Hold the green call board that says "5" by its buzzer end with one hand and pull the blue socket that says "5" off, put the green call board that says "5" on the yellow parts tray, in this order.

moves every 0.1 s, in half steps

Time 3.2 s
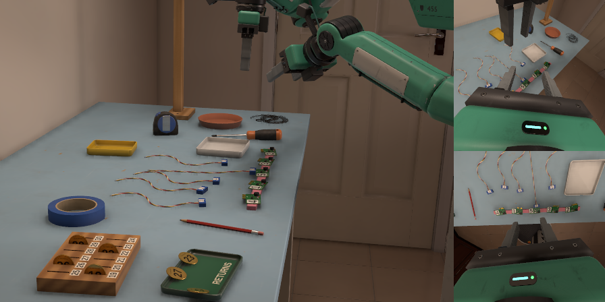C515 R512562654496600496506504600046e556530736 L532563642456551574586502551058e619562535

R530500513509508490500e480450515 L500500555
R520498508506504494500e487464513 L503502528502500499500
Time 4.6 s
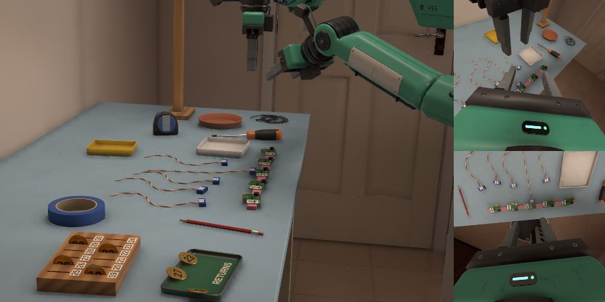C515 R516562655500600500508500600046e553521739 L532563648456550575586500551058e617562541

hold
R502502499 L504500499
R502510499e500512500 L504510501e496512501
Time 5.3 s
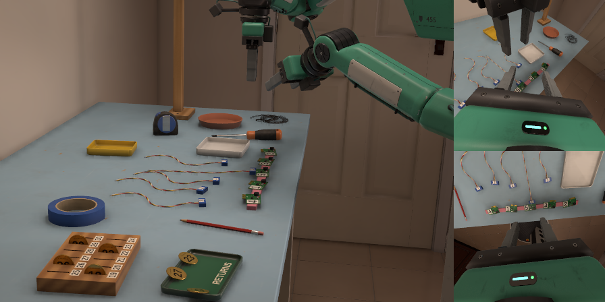C515 R516569655500600500508500600046e553528739 L532571648456550575586500551058e617569541

R502548499e503542501 L503550501e501544502
R503542501e503542501 L504542501e499542503
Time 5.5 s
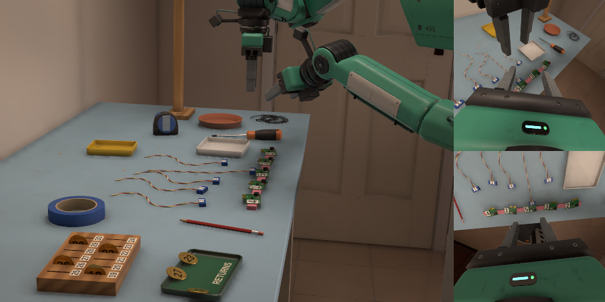C515 R516575655500600500508500600046e553533739 L532577648456550575586500551058e618574541

R504538501e502542499 L504536499e498540501
R504540499e500542500 L502540499e498540501
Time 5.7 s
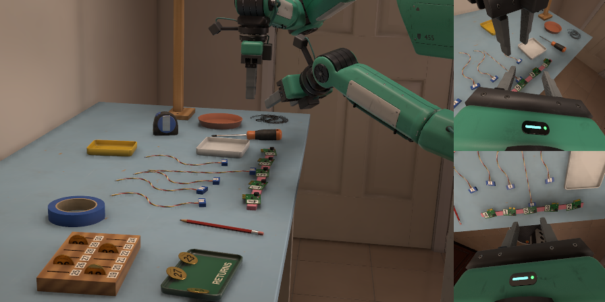C515 R516579655500600500508500600046e553537739 L533581648456550575586500551058e618578541

R504538499e500542500 L502538499e496540501
R502538499e500542500 L503538501e496540501
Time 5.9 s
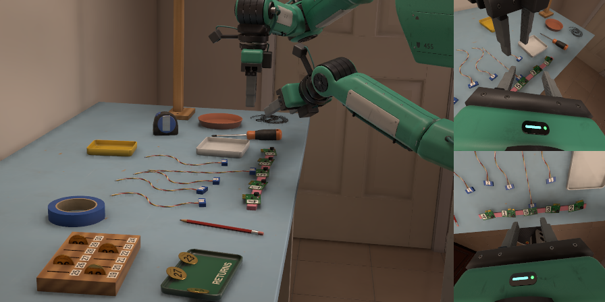C515 R516584655500600500508500600046e553542739 L532585648456550575586500551058e618583541

R503540501e500542500 L502540499e498540501
R503542501e501542502 L504542499e499542503
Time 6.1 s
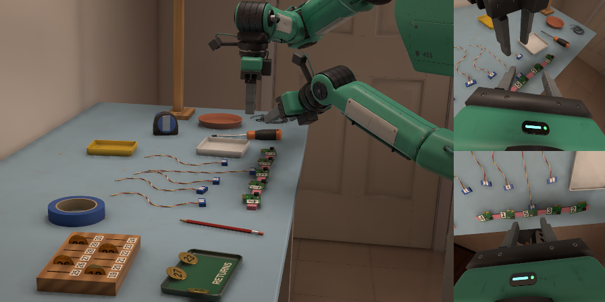C515 R516588655500600500508500600046e553546739 L532590648456550575586500551058e618587541

R504540499e500542500 L504542499e499542503
R504536499e500542500 L503536501e497540503
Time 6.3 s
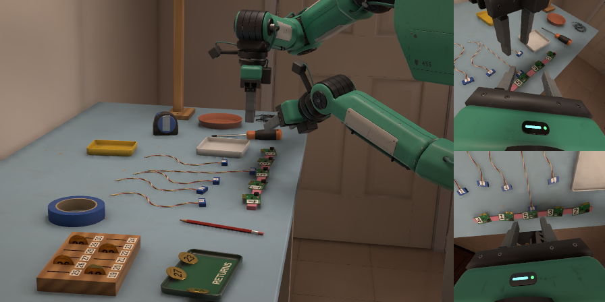C515 R516593655500600500508500600046e553551739 L532595648456550575586500551058e618592541

R502536499e500540500 L503536501e496540501
R503540501e500542500 L502540499e498540501
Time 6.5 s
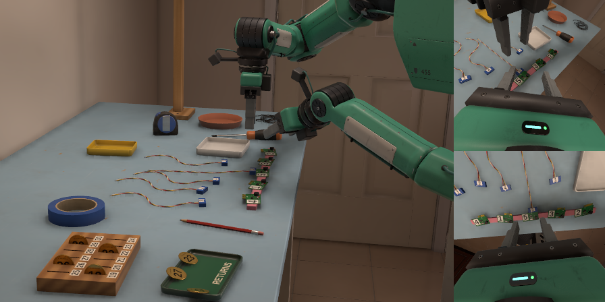C515 R516597655500600500508500600046e553555739 L532599648456550575586500551058e618596541

R502540499e500542500 L504542499e498542501
R504540499e500542500 L504540499e499542503
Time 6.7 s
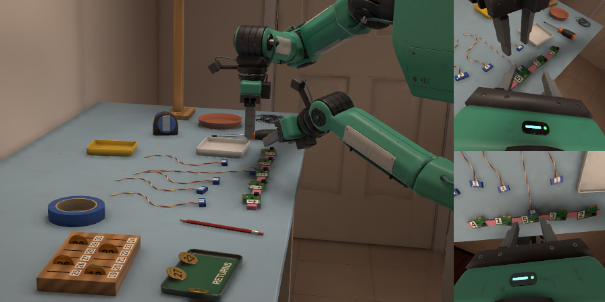C515 R516601655500600500508500600046e553560739 L532602648456550575586500551058e618601541

R504538499e500542500 L503538501e499540503
R503536501e503540501 L503536501e496538501
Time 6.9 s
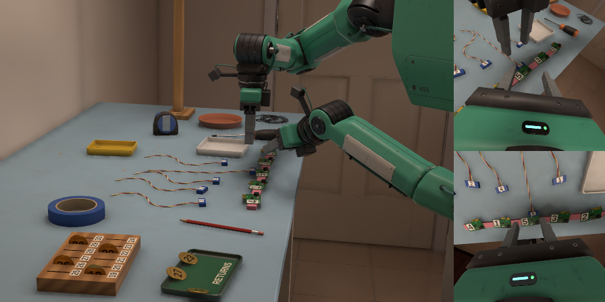C515 R516606655500600500508500600046e553564739 L532608648456550575586500551058e618605541

R503532501e500540500 L503532501e496538501
R502524499e498536501 L502524499e494536500
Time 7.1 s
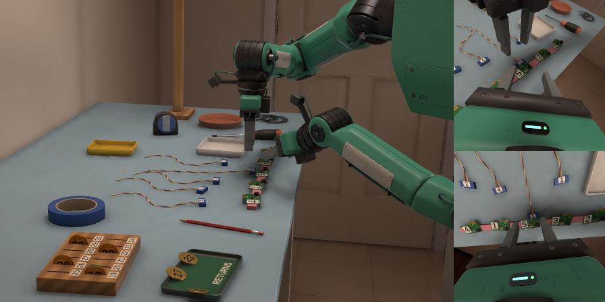C515 R516610655500600500508500600046e553569739 L533612648456550575586500551058e618610541

R502512499e497522499 L502512499e494520502
Re500506500
